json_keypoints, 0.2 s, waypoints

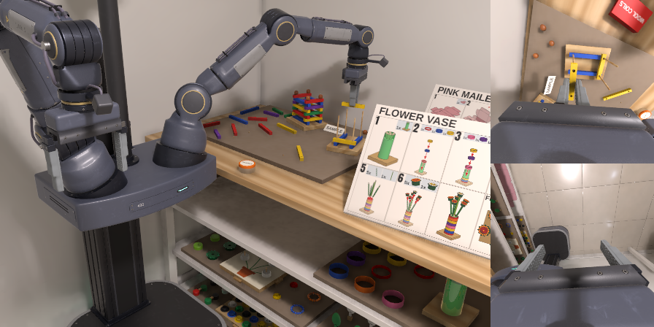R 428 -317 1089, 0 0 -100, 0 -100 0, 110. L 289 729 988, 0 0 -100, 27 -96 0, 11. Base. Camera 1147 -650 1426, -65 65 -39, 70 71 0
{"right": {"points": [428.3, -317.2, 1208.8, 428.1, -252.3, 1088.7, 428.1, -382.3, 1088.9]}, "left": {"points": [289.7, 728.5, 1108.0, 293.5, 713.5, 988.0, 285.1, 743.6, 988.1]}, "base": [0.0, 0.0, 0.000]}

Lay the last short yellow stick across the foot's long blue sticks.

{"right": {"points": [427.8, -318.0, 1208.8, 427.7, -253.0, 1088.8, 427.7, -383.0, 1088.8]}, "left": {"points": [296.6, 730.2, 1104.7, 300.6, 716.6, 984.7, 292.8, 744.8, 984.7]}, "base": [0.0, 0.2, -0.001]}
